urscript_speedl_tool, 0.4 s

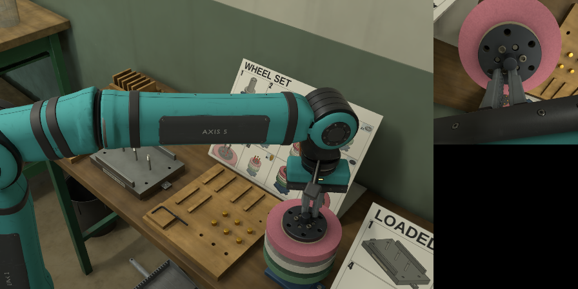R 187 637 587, 1 100 0, -100 1 10, 9. Base. Camera 1644, 0 62 78, 100 0 0

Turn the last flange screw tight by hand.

speedl(in_tool([0.005, -0.012, -0.001, 0.00, 0.00, 1.92]), a=5)
rq_move(241)
set_base([0.000, 0.000, 0.000])
